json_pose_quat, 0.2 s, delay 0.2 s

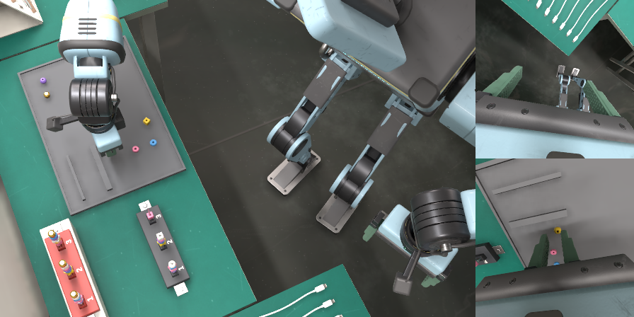R 550 -312 847, 0 0 -100, -42 -91 -1, 23. L 426 283 1056, 0 0 -100, 0 -100 0, 110. Base. Camera 833 216 2099, -32 -22 -92, -64 76 4
{"right": {"position": [0.550, -0.312, 0.847], "rotation": [0.003, -0.977, 0.214, -0.002], "gripper": 0.023}, "left": {"position": [0.426, 0.283, 1.056], "rotation": [0.000, -1.000, 0.000, 0.000], "gripper": 0.110}, "base": [0.000, 0.000, 0.000]}

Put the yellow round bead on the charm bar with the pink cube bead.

{"right": {"position": [0.549, -0.317, 0.841], "rotation": [0.002, -0.977, 0.215, -0.003]}, "left": {"position": [0.426, 0.284, 1.056]}}
